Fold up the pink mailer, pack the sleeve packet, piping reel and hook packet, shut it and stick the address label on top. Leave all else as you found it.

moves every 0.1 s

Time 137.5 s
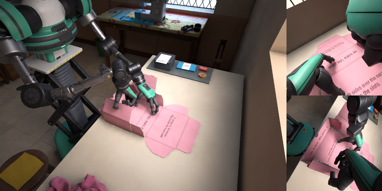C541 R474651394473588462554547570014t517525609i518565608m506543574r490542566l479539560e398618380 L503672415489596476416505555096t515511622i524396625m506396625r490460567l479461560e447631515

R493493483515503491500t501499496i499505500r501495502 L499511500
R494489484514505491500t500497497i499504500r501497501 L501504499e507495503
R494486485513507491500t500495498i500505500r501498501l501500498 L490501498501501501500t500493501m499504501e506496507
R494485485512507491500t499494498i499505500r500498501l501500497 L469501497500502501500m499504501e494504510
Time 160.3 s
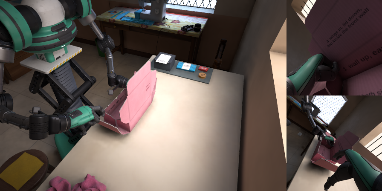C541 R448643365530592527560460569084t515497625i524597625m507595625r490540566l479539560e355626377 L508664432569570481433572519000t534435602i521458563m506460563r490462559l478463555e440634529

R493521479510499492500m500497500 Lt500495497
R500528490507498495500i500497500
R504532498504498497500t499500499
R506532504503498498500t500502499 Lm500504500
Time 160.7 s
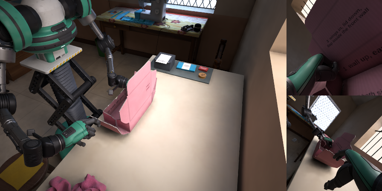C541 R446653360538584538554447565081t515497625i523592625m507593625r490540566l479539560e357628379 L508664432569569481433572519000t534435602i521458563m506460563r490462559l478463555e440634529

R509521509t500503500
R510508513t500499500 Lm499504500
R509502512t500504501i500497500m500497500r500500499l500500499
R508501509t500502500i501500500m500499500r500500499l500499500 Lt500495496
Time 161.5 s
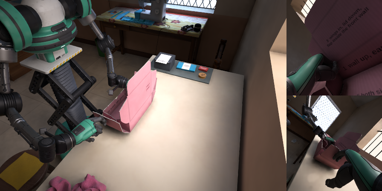C541 R451658369538583540552445565063t515509625i523587626m506586625r490540564l479539558e359631383 L508665432569570481433572519000t535433600i521458563m505462560r490462559l478463555e440634529

R511499512502498499500t501517499i500491500m500492500r500500497l501500497 Lt499498499m501500506
R511500512502498499500t500491499i501504500m500504501r500500502l500500502 Lt499499499
R510501511501497500500m500507501r500500502 Lt499500500m501500507
R509501510501497500500t499493500i500500499m500501501 Lt499501501m500500507
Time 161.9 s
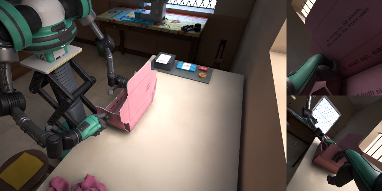C541 R455657374538582543549443566058t516512625i524584626m506585625r490540564l479539558e362631384 L507665432569570481433572519000t535433601i521458563m506462560r490462559l478463555e440634529

R510501510500498500500t499497500i500501500m500501500r500500502l500500502 Lm500499507
R510501510500498500500t500501500i500499500m500498500 Lt500501501
R510501510500498501500
R510501511500497501500t500501500i500499500m500498500 Lm500500507
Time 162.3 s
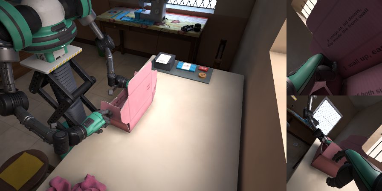C541 R458657379537582544547443567058t515510624i524583625m506584625r490540566l479539560e364632385 L507665432569570481433572519000t535435602i521458563m506461561r490462559l478463555e440634529

R511501511500497500500t500505500i500498500m500498500l500500499 Lm500500507
R511502512500497500500t500509499i500496500m500496499r500500498l500500497
R511502512500497501500t501514499i499493500m500494499r500500497l501500497 Lm500500508
R511501512500497501500t500499500i500499500m500499500r500500501l501500501
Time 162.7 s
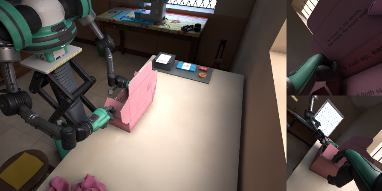C541 R461656384535582546544443569044t515519624i523577625m506579625r490540564l479539557e367632386 L507664432569569481433572519000t535435602i521458563m506460562r490462559l478463555e440634529

R511503513t500494501i500504501l500500502
R512504514500499500500i501508501m500501501r500500502 Lm500500508
R511504514t500497500i501508501m500501500
R510503513
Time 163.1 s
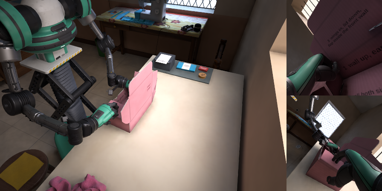C541 R464656390534582547542442570052t515514625i524581626m506579625r490540566l478539559e369633387 L507664432569569480433572519000t535435602i521458563m506460562r490462559l478463555e440634529

R507503508i500501500 Lm500500508
Ri500498500m500501501
hold
hold
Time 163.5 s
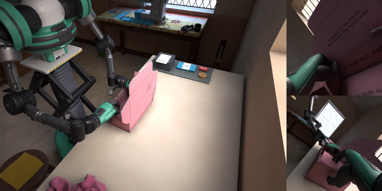C541 R465656392534582547542442570052t515514624i524581626m506580625r490540566l478539559e370633388 L507664432569569481433572519000t535435602i521458563m505460563r490462559l478463555e440634529

hold
R504502501
R505503503499500501500t500505500i500498500m500498500r500500499
R506504504495500504500t500510499i499496499m500495499r500500497l501500498
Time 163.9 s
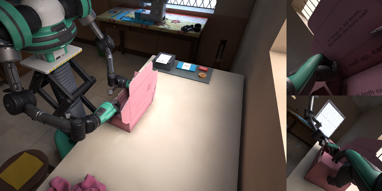C541 R466657393534582546542444571049t515516624i524580626m506579625r490540565l478539559e370634389 L507664432569569481433572519000t535435602i521458563m505460563r490462559l478463555e440634529

R506505504490500507500t500510499i499495499
R506505504487500508500t500497500i500499500m500500501r500500501l500500501
R506506504487500508500t500498500m500501501
R505508502490500507500t500504500i500499500m500500501l500500501
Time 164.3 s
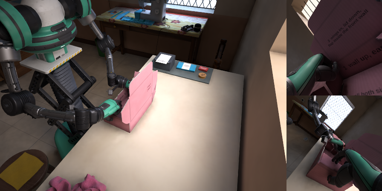C541 R467658394524592530548462579046t515516624i524578625m506578625r490540566l478539559e370632386 L507664432569569480433572519000t535435602i521458563m505460563r490462559l478463555e440634529

R504510500492500505500t500508499i500497499m500497499r500501498l500500498
R503510499494500504500r500500497 Lm500501508
R503510499495500503500t501506499i500497500m500496499r500500497l501500497
R503509498498500501500t501505500r500500497
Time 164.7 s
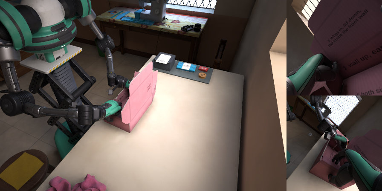C541 R466662394519596522549471582039t515521623i523575625m506575624r490540563l479539557e370631385 L507664432569569480433572519000t535435602i521458563m505460563r490462559l478463555e440634529

R502507497502500499500i500497500l500501498
R502506497504500499500t501505500m500498500r500501499
R502506497505500498500i500497500m500497500
R503506497505500498500i500496500
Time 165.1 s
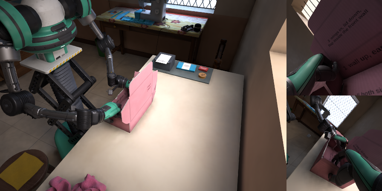C541 R466663393522594527549466580035t515524624i524574625m506574625r490541561l478540555e370632385 L507664432569569480433572519000t535435602i521458563m505460563r490462559l478463555e440634529

R504507497505500498500t500504500m500497500
R504506497505500498500t500505500i500496500m500497500 Lm500501507
R504506498504500498500t500505499
hold
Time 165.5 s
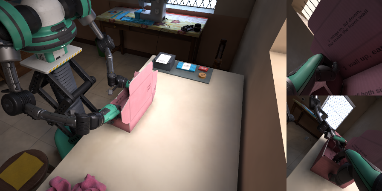C541 R466664393525592532547460579032t516524624i524571625m506572625r490541561l478540555e370632386 L507664432569569480433572519000t535435602i521458563m505460563r490462559l478463555e440634529

R504504499r499500499
R504504499501500500500r499501498l500500499
Rl500501498
Rr500501498
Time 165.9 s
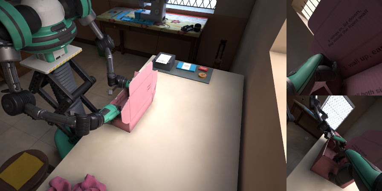C541 R466664393525591532547460578032t516525624i524571625m506572625r490542559l478541554e370632386 L507664432569569480433572519000t535435602i521458563m505460563r490462559l478463555e440634529

Rt499502500l501500499
R504506500
R504508500i499499499r500500501l501499501
R504510499t499502500m500501500r500499502
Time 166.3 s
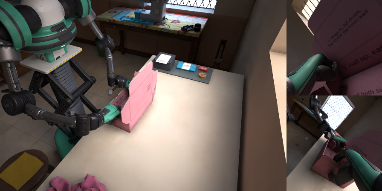C541 R466664393526591532547459579032t515524624i524571625m506571625r490542558l479540553e370632387 L507664432569569480433572519000t535435602i521458563m505460563r490462559l478463555e440634529

R504512499
Ri500499500m500499500l500500501
Rt500505499i500498500 Lm500501506
Rt500506499r500500501l500501499
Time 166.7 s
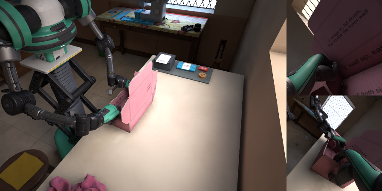C541 R466665392527591531546459579032t515524624i523571625m507572625r490542558l478540554e370633387 L507664432569569480433572519000t535435602i521458563m505460564r490462559l478463555e440634529

R503512500i500497500m500498500r500501500
Ri500498500
Rt500504500i500499500r500499500
Rt500503500m499500500r500498502 Lm501501506
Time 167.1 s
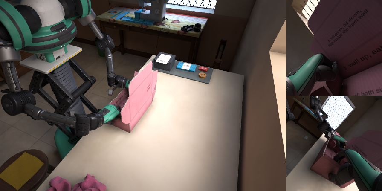C541 R466665393527591531546460579031t515524624i524570625m506571625r490543557l478541553e370633387 L507664432569569480433572519000t535435602i521458563m505460563r490462559l478463555e440634529

R504512500500500504500t500501500m500501500r500499501
R504515500497500505500t500501500m501500500r500501500
R504517501494500507500t500499500m500499500r500497509l501498507
R504519501492500508500r500496511 Lm500501505
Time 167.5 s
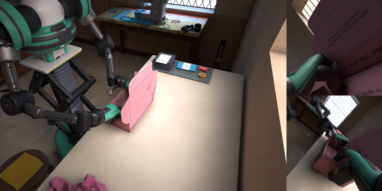C541 R467665392524594523548468581032t515524624i524570625m507571625r490542557l479540557e370632386 L507664432569569481433572519000t535435602i521458563m506460564r490462559l478463555e440634529

R504520502493500509500t500501500i500501500m499500500
R504521502494500509500t500506499i500498500m500498500r500500507l500500501
R504522502494500509500t500511498i500496500m500496499r500501504l501500497
R504521501495499509500t501513497i499495499m500495498r500502501 Lm499501505
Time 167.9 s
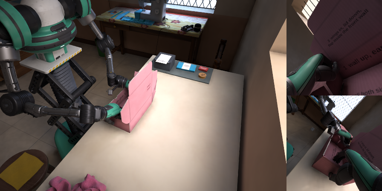C541 R467667393518598511551481584027t515526624i524568625m506568624r490541557l479539558e370631385 L507664432569569481433572519000t535435602i521458563m506460563r490462559l478463555e440634529

R503519501495499508500t501507498i500498499m500498499r500502500
R503520501496500508500t500498501i500502501m500502502r500499507l500500502
R503519501497500508500t500499501m500503502r500497511l500500503
R502519501497500507500t500505499i500499500m500499500r500498510l500500502
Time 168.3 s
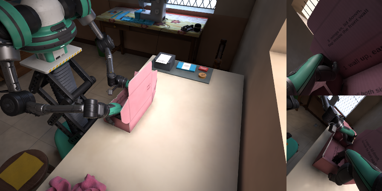C541 R467668393512599503551492585030t515524625i523569626m506569625r490541555l479539559e372630383 L507664432569569481433572519000t535435602i521458563m505460563r490462559l478463555e440634529

R501519499498500506500t500501500i500499500m500499500r500499509l500500501
R501519499t500501500m501500500r500499510
R501519499502499505500i500501500m500501500r500499511 Lm501501505
Rt500502500r500499513
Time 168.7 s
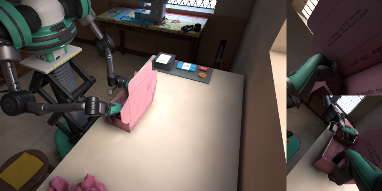C541 R467668393511599500551495586029t515524625i523568625m506568625r490541555l478539559e373630383 L507664432569569481433572519000t535435602i521458563m505460563r490462559l478463555e440634529

Rr500499514
Rr500500515
Rt500503499r500500516
R500516498t500504499r500500513
R499511496t500508499i500498500m500498500r500500509l501500499 Lm500500504
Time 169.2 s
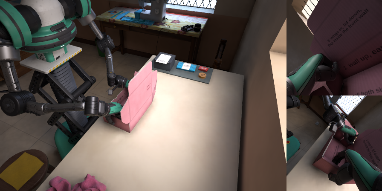C541 R467667393511599500551495586028t515525624i523568625m506568625r491540558l478539559e373630383 L507664432569569481433572519000t535435602i521458563m506460563r490462559l478463555e440634529

R498506495t501512497i500496499m500496499r499501505l501500497
R497501494t502518495i499493498m500493497r499501501
R498499494t502521493i499492498m500492497r500501498l501501497
Rt503528489i499488497m499489496l501501497 Lm500501506
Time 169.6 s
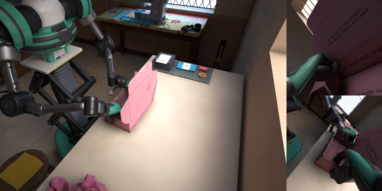C541 R466666391508600501551495586014t515534623i523563624m506563623r490542559l479539556e372629382 L507665432569570481433572519000t535435602i521458563m506460562r490462559l478463555e440634529

Ri499488496m499489495r500501498
Rt503527489i498487496m499487495r500500498l500500498
Rt503527488i498488496r500500498l500500498
Rt504528488i499488496m500489496l500500498
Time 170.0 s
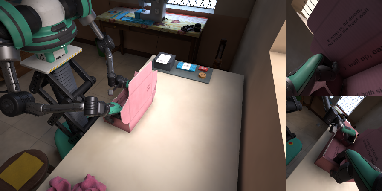C541 R465666391507600501551496586008t515535623i522558623m505559623r490544557l479540553e372629382 L507665432569570481433572519000t535435602i521458563m506460562r490462559l478463555e440634529

Rt504529487i499489496m500489496l500501498 Lm500501507
Rr500499499
Rm500491496l500501499
Rl500501499
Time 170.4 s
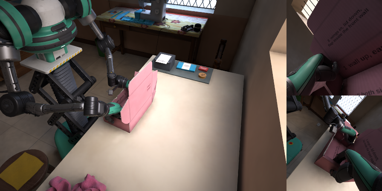C541 R465666391507600501551496586005t515536623i523556623m506557623r490545557l478541551e372629382 L507664432569569481433572519000t535435602i521458563m506460562r490462559l478463555e440634529

Rt504529486i499492497
Lm499501507
hold
R502502499
hold
Lm501500508
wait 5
R502506499
R502510499
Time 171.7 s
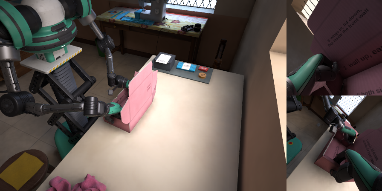C541 R465666391508600501551496586005t515536623i523556623m506557623r490545557l478541551e372629382 L507664432569569481433572519000t535435602i521458563m505460563r490462559l478463555e440634529

R502514499t503529486
R502518499r500499499
Rt504529487i498492497m500492496
R501518498
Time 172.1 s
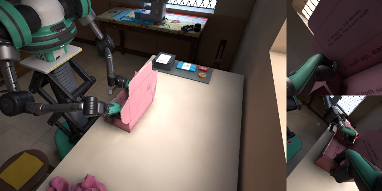C541 R466666391509600500551496586005t516535623i522555623m506556623r490544556l478541551e372629382 L507664432569569481433572519000t535435602i521458563m505460564r490462559l478463555e440634529

hold
Lm500501506
hold
R501519498
R501520498 Lm500501505
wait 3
R501515498t501515494i500496498m499496498
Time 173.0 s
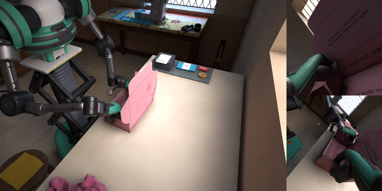C541 R466666391509600500550496586005t516535623i522555623m506556623r490544556l478541551e372629382 L507664432569569481433572519000t535435602i521458563m505460564r490462559l478463555e440634529

R501509498t499500500i500499500m500499500r500500501 Lm501501504
R501504498t500499500i500501500m500501500r500500501
R501499498t500504500i501504502m500502502r500496510l501498509
R502499498t502518495i500498499m499496499r500496507l501498507
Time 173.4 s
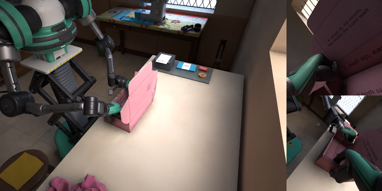C541 R465665391507600501551495586009t515535624i523559624m506559624r490541561l479540555e372629381 L507664432569570481433572519000t535435602i521458563m506460562r490462559l478463555e440634529

R502500499t503528489i499490496m499489495r500498503l501499503 Lm500501506
Rt504530486i498487495m499485492r500501497l501501498 Lm499501506
Rt504530486m499484492
Rl500500498
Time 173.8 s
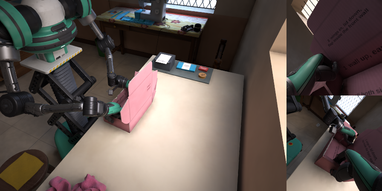C541 R465665391507600502551495586004t515538623i522556624m504556624r490542560l479540555e372629381 L507664432569569481433572519000t535435602i521458563m505460563r490462559l478463555e440634529

Rr500501497l500500498
Rl500500498
Rm502486492r500501497l500501498
hold
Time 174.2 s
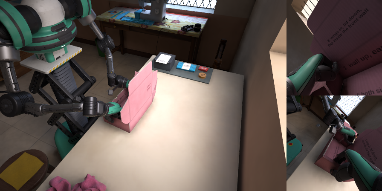C541 R465665391507600502551495586004t514538624i522556624m505556624r490543557l478541552e372629381 L507664432569569481433572519000t535435602i521458563m505460563r490462559l478463555e440634529

hold
Rl500501499 Lm500501507
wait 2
R503506499 Lm501501507
R503510499
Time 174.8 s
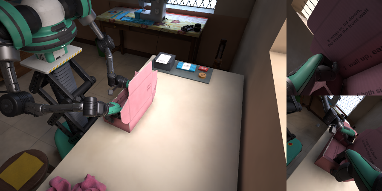C541 R465665391507600502551494586003t515538624i522556624m506556624r490543556l478542551e372629381 L507664432569569481433572519000t535435602i521458563m505461563r490462559l478463555e440634529

R503513499
R503517499
Rt504530485m499488494 Lm500500506
hold
